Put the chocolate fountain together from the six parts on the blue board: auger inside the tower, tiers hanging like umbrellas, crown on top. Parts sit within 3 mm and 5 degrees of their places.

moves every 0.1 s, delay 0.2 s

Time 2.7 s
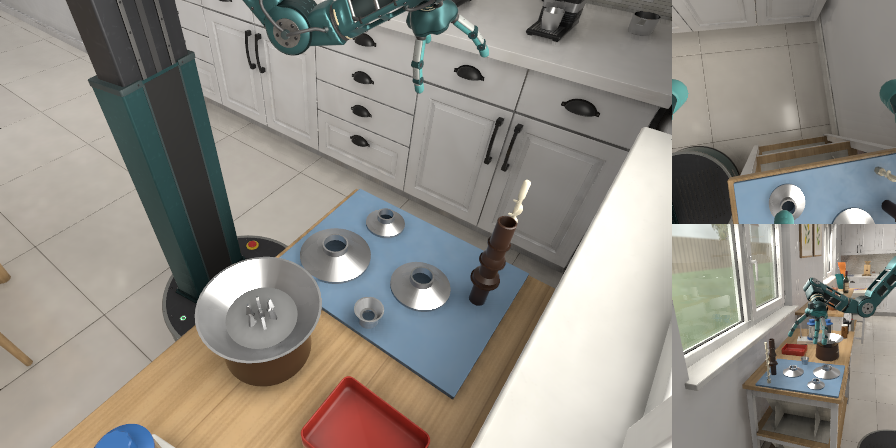C545 R562597473540589524528514405148t500416653i573542653m427542653e486574458

hold
R498500497500503499500t500506500i495497500m505497500
R496500493499507498500t500512500i490494500m510494500
R493500488498511497500t500511500i490494500m510494500
R491500484498515496500t500509500i491495500m509495500
R489500482499517494500t500506500i491495500m509495500
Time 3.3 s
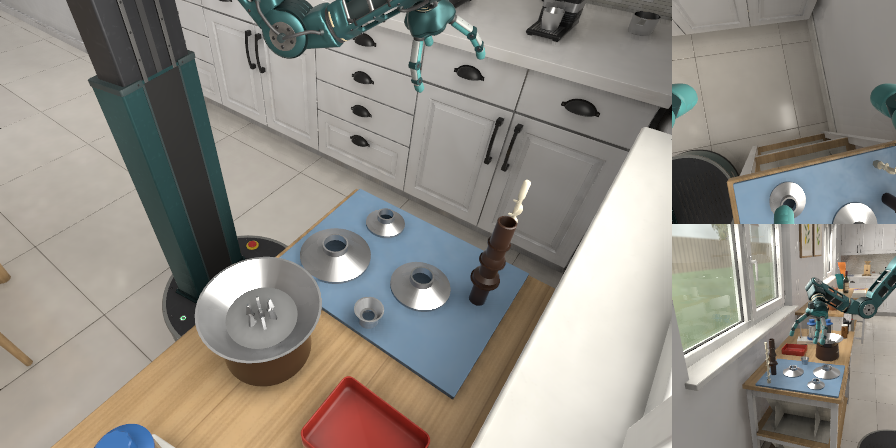C545 R561597470544588519520512403130t500427653i563537653m437537653e482577458

R488500481500517493500t500505500i491495500m509495500
R488499480500517493500t500505500i491495500m509495500
R489498480500517493500t500507500i491495500m509495500
R488498479500517493500t500508500i490494500m510494500
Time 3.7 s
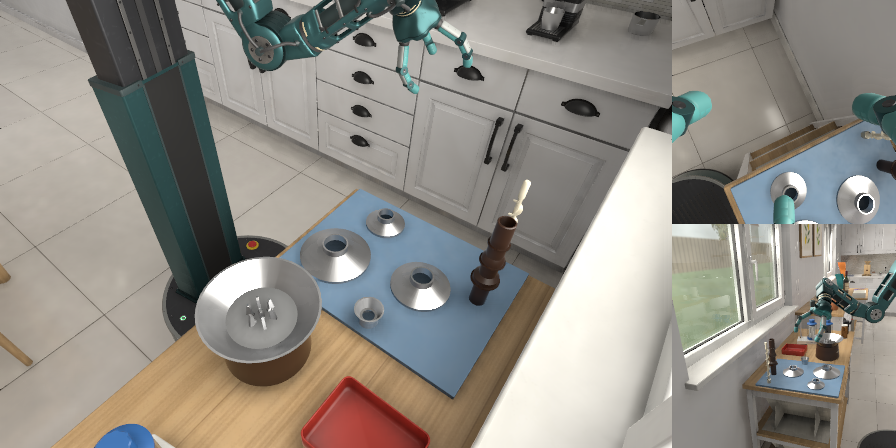C545 R556597462555584507496510401109t500434653i553531653m447531653e471584459

R487498478501516492500t500508500i490494500m510494500
R486497476501516492500t500508500i490494500m510494500
R486496474502517493500t500508500i490494500m510494500
R485496471502517493500t500508500i490494500m510494500
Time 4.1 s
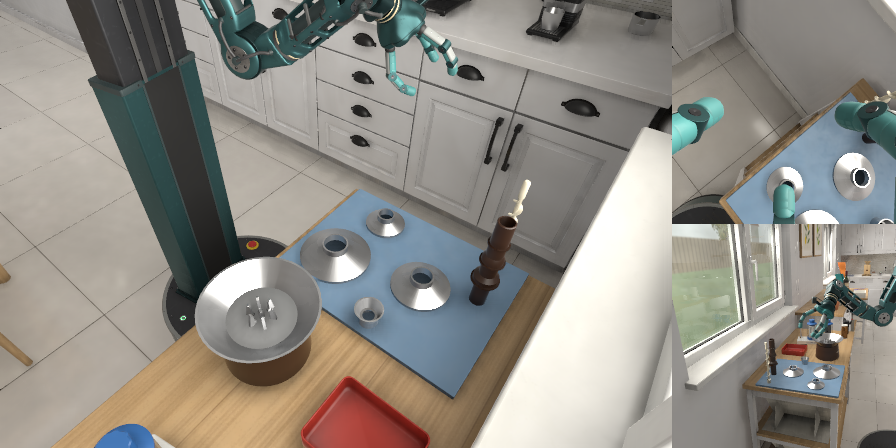C545 R551595452563577494474513404084t500444653i541524653m459524653e459589461

R485496469503517493500t500509500i495497500m505497500
R485496468503517493500t500512500i496498500m504498500
R486496467504517493500t500512500
R486496465504517494500t500505498i490494497m510494497
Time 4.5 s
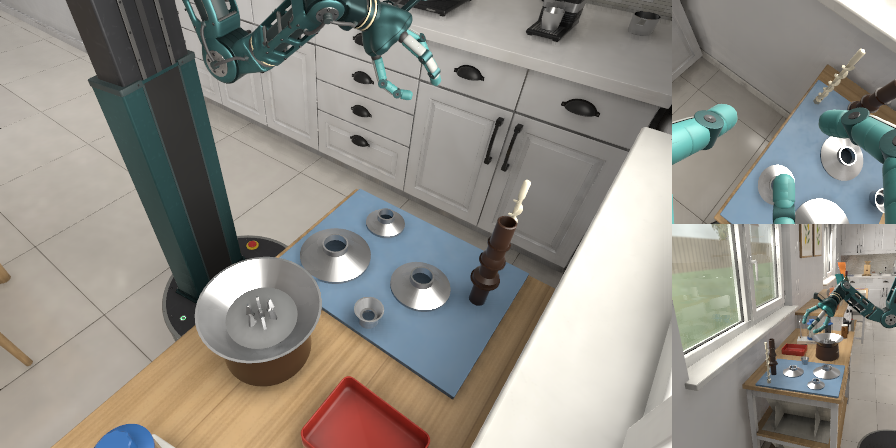C545 R545593439568571481453521414063t500456653i533519653m467519653e450591463

R486496464504517494500t500502500i499499500m501499500
R486496464504516494500t500502500
R486496463505516494500m496502501
R486496463505517493500i502501500
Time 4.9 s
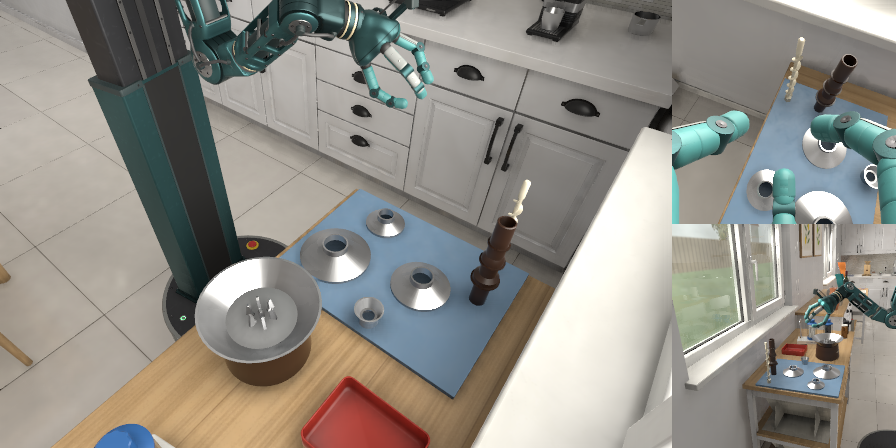C545 R539591423568567469437531429053t500463653i529517652m471517652e445592464

R487496463504517493500
R489497469503514494500
R491497476503510495500
R495499486502506497500
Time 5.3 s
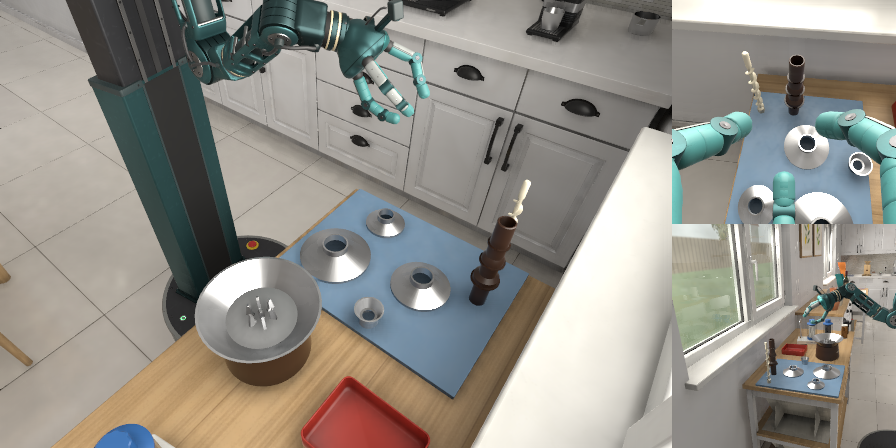C545 R534590408566563458426542447055t500464652i531518653m469518653e442593464

R498500494500503499500
hold
hold
hold
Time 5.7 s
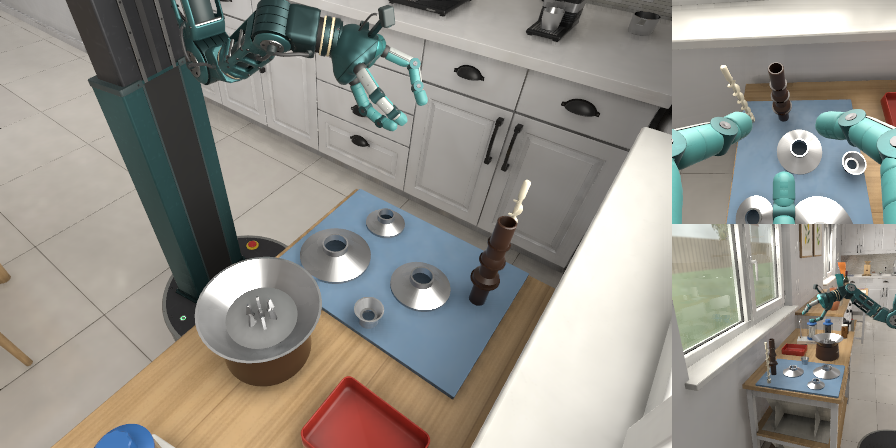C545 R533589404565562456425545452055t500464652i531518653m469518653e442593464

B499500506
B496500519
B491500538
R500499502 B487499554
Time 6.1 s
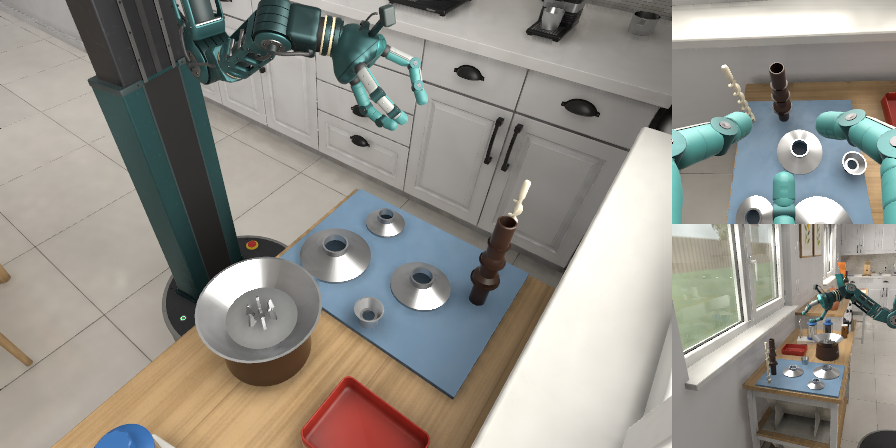C545 R534589407566562457426545451055t500464652i531518653m469518653e441593465

B485499564
R499498503 B485499565
B486499559
B489499548
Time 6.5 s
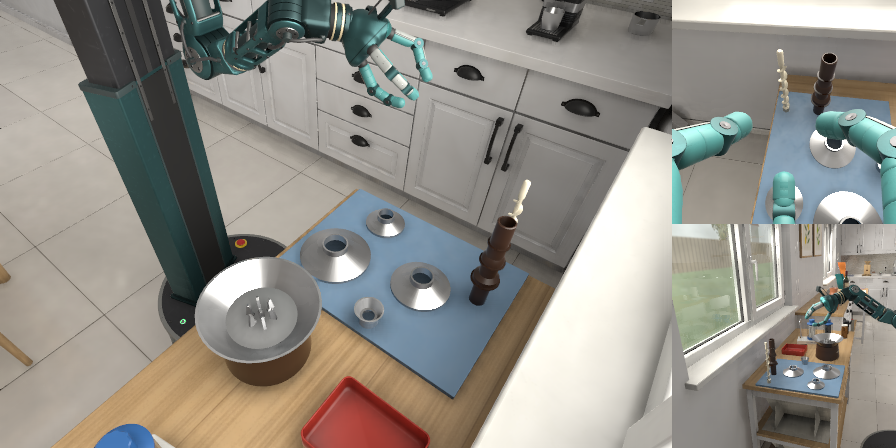C545 R539589431572562469435545439055t500464652i531518653m469518653e439593472

R501501498 B493500530
R501501498 B499500513
R501501498 B506500511
R501501498 B515500524
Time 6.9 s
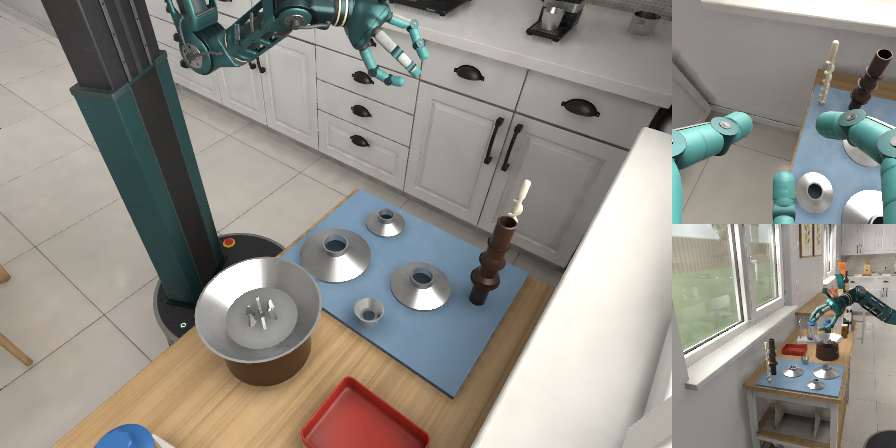C545 R541589445575562476441545432055t500464652i531518652m469518653e437593475

R502501500 B524501542
B532501556
R504502502 B537502566
B541503573
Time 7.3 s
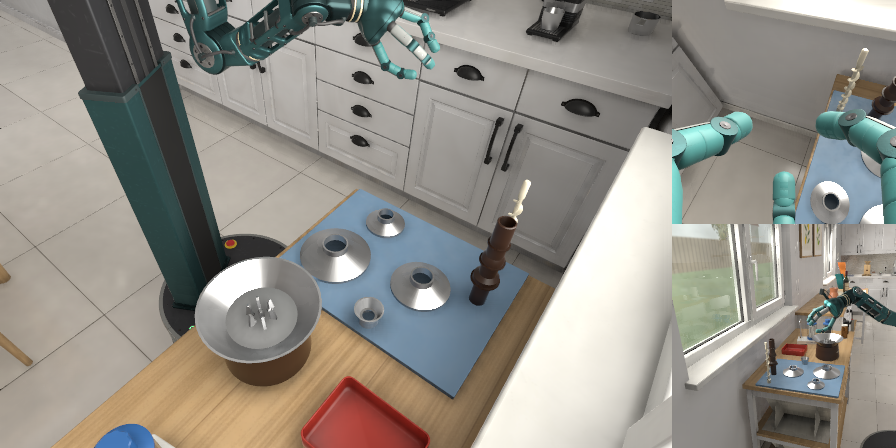C545 R553589457577561484449545427055t500464652i531518652m469518653e447593477

B542503575
B541503570
B537502565
B531502555
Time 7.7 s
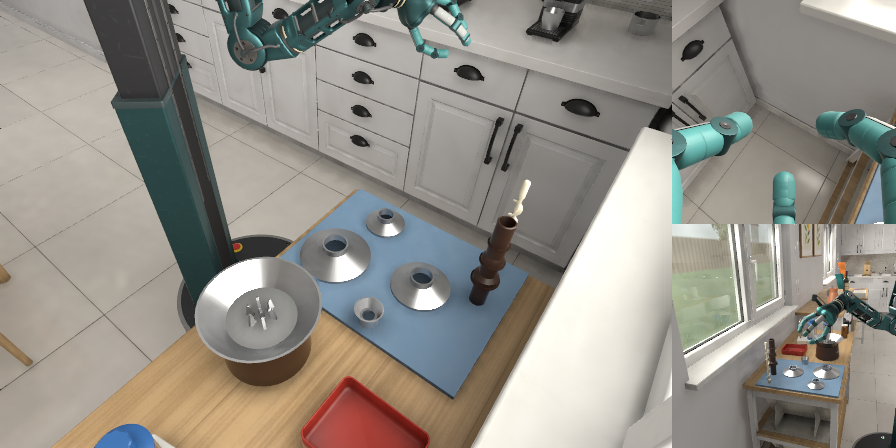C545 R573589487579562500465545418055t500464652i531518652m469518653e464593483

B524501542
B516501526
R498498498 B507500510
hold
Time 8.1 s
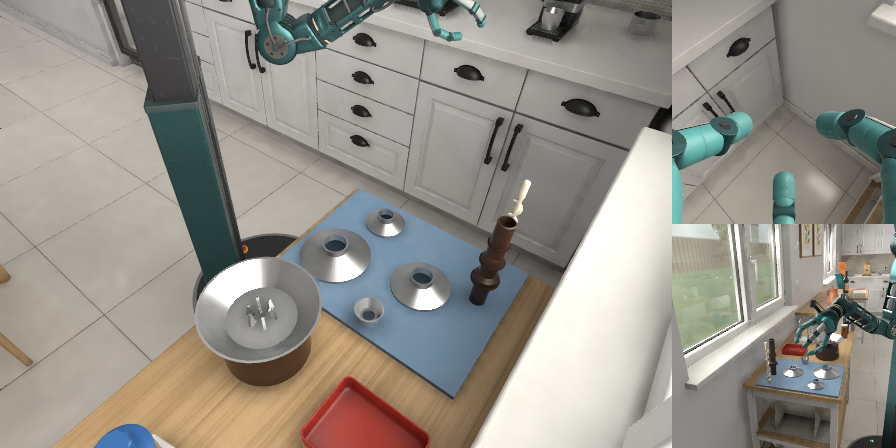C545 R583590507578562510476545414055t500464652i531518652m469518653e475593489

hold
hold
hold
hold
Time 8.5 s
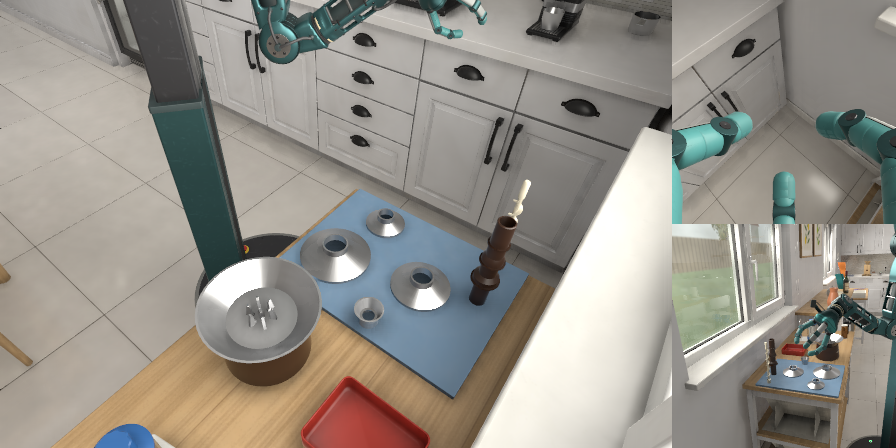C545 R582589506578562511476545414055t500464652i531518652m469518653e475593489

R501502487501504501500
R499503472503509502500
R497504457504513502500
R497505449505516503500
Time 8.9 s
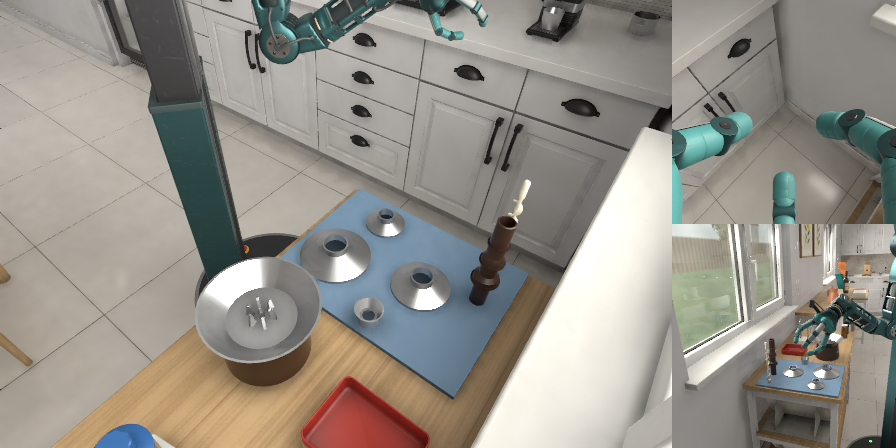C545 R583590501578563507471546416055t500464652i531518652m469518653e474593489

R498506446505518502500
R499507446504518502500
R498507446504518501500
R498505445504518501500
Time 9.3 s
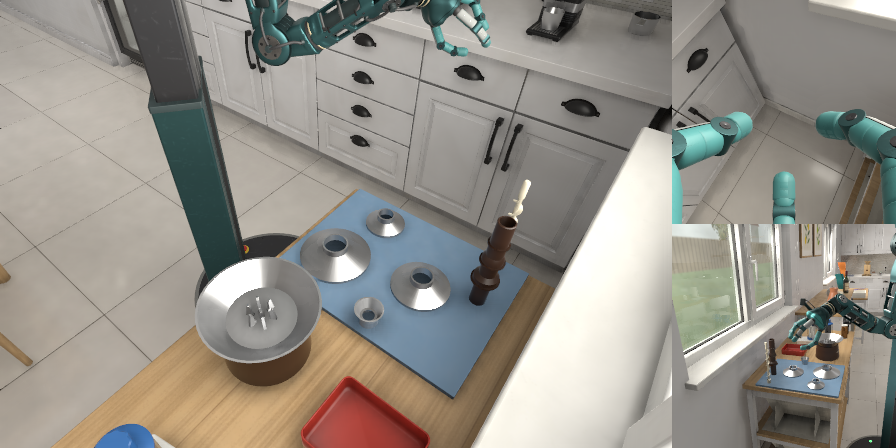C545 R581592479576565494451551429055t500464652i531518652m469518653e472593487

R497505446504517500500
R498505446504517500500
R498507445504517500500
R498507445505517500500
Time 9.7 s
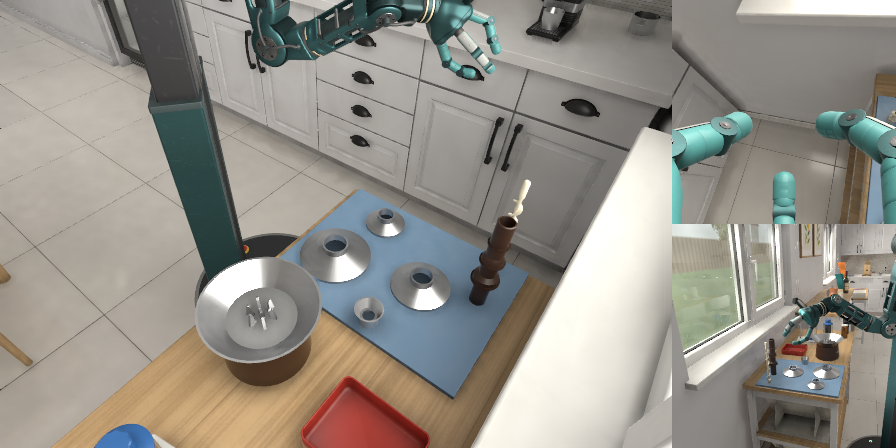C545 R580595456572566480435554447055t500464652i531518652m469518653e473593485

R498508446505517500500
R499508446506517500500
R499510446506516501500
R499511446507515502500
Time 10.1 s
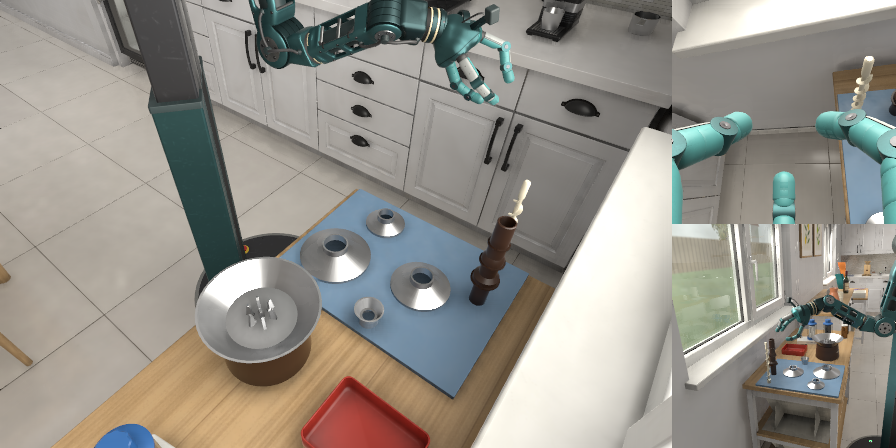C545 R580598433566569469425558468055t500464652i531518652m469518653e478592480

R499511447509515504500
R499511447510515505500
R500512450510515507500
R500513453510514508500
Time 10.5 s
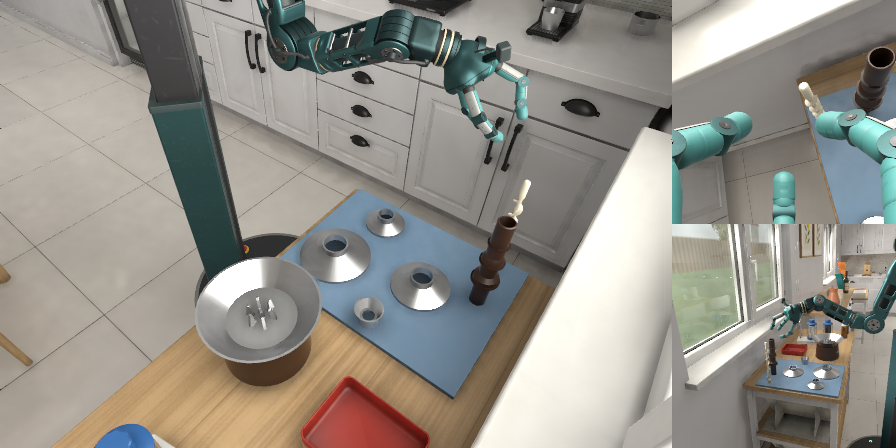C545 R579603410555576465418556493055t500464652i531518652m469518653e485588470

R501512457511513508500
R501512460511513509500
R500512463510513509500
R500514467510513510500
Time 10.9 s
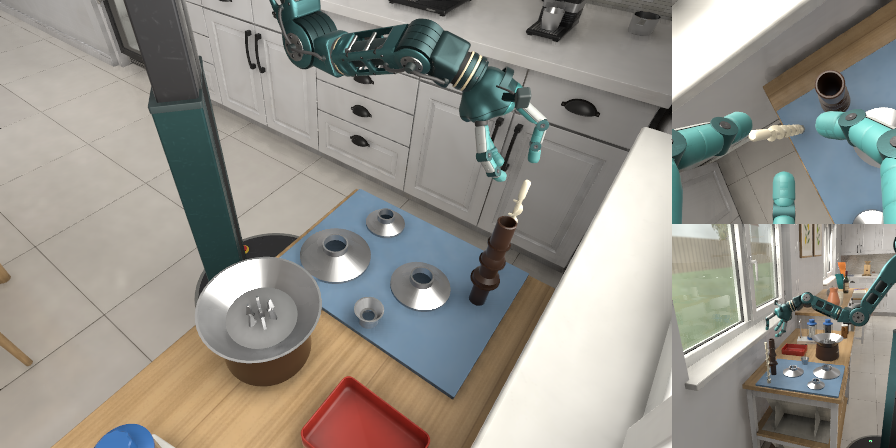C545 R579609391539587469413545518055t500464652i531518652m469518653e495580458

R501514473510513510500
R501513480509513510500
R501511489507510508500
R501508496504507506500
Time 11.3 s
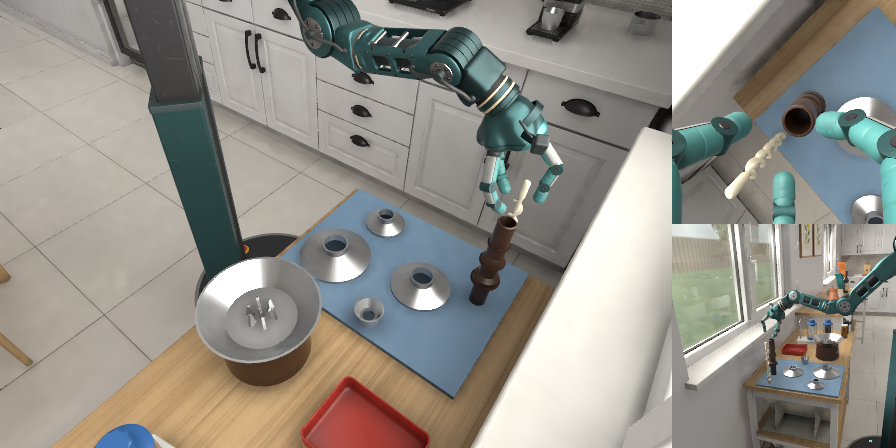C545 R579615379521595477413528540055t500464652i531518652m469518653e505569447

R500504500502504503500
hold
hold
hold
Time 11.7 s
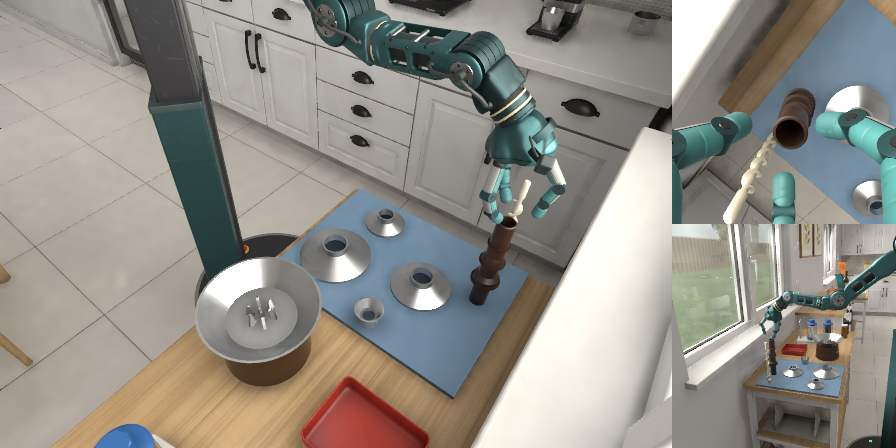C545 R579617379514597481414522547055t500464652i531518652m469518653e509565445

R500509500t500503500i498499500m503498500
R500517499t500505500i496497500m505497500
R499520500t500505500
R499517500t500504500i496497500m504498500
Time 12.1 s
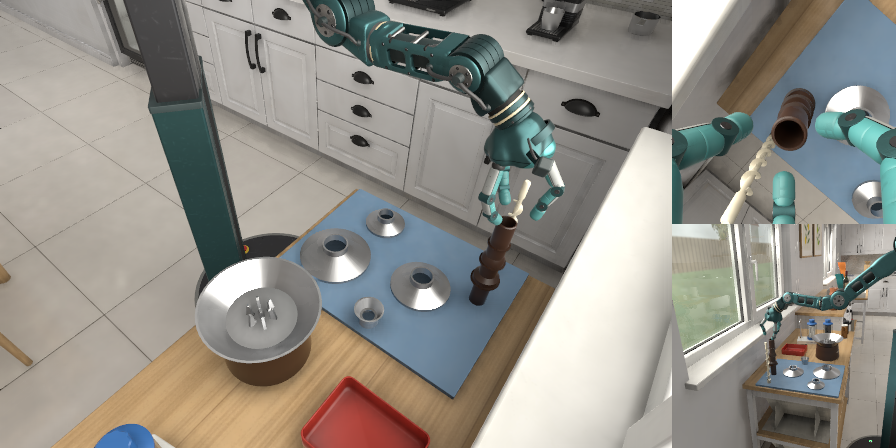C545 R578621379514597480414522547050t500467652i529517652m471517653e509565445

R499517500t500504499i495497498m506497498
R500514500t500501500i498499500m501499500
R500509500
hold
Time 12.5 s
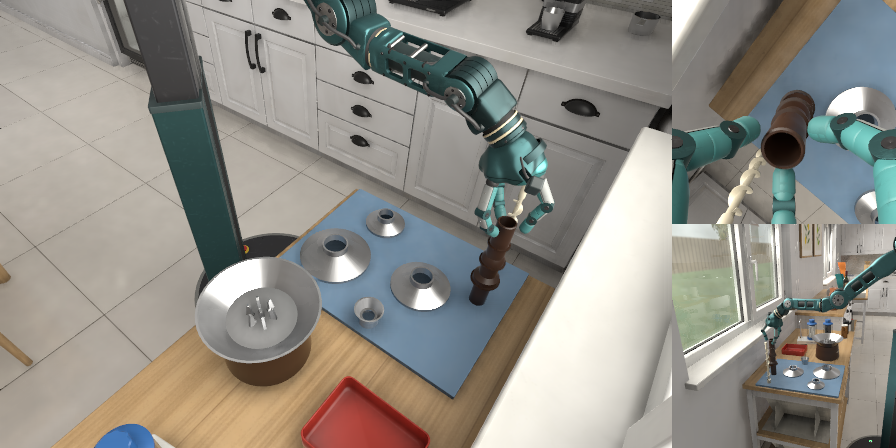C545 R578628378514597480414522547039t500472652i524514652m477514652e509564444

hold
Rt500502500i498499500m502499500
Rt500508500i493496500m504497500
Rt500507500i496498500
Rt500505500i496497500m504497500
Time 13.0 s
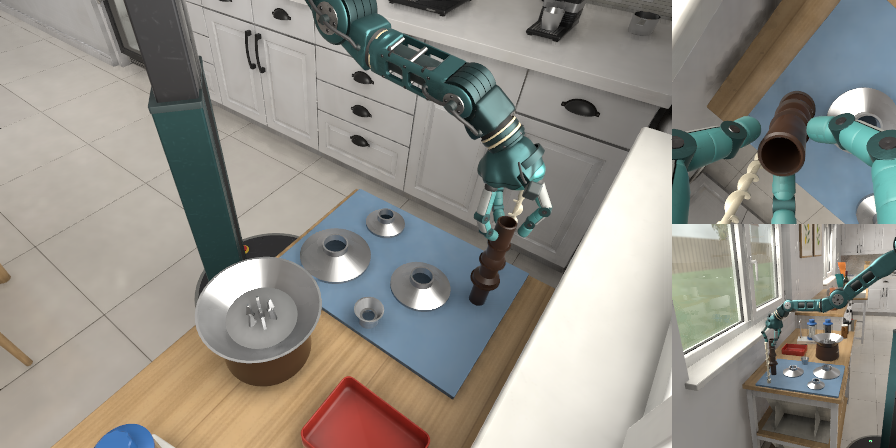C545 R578629378514597480414522547036t500474652i523513652m477513653e509564444

Rt500499500i499500500m505497500
Rt500508496i489494495m510494495
Rt500517492i480488489m519489489
hold
Rt500515494
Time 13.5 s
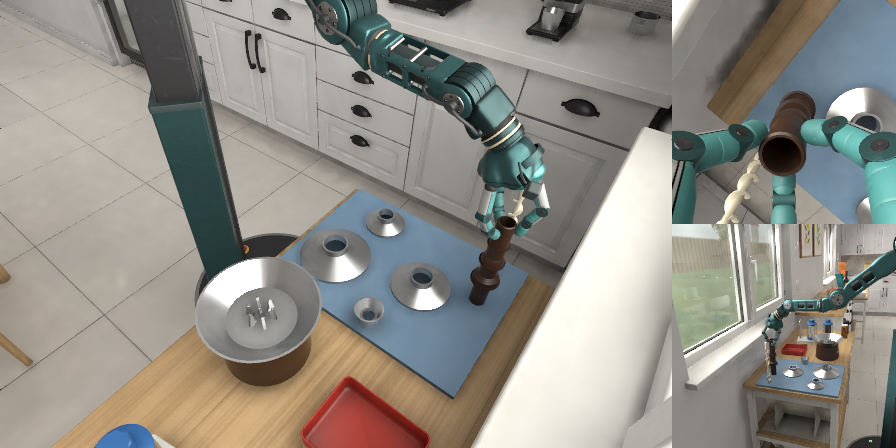C545 R578629378514597480414522547028t500478652i520511652m481511652e509564444

Ri480488489
Rt500515493m518489490
Ri480488489
Ri480488489
R500498500t500517492i478487487m520488488
R500489500i477486486m522488487
R500481500t500518491i476486486m522487487
R500477500497501498500
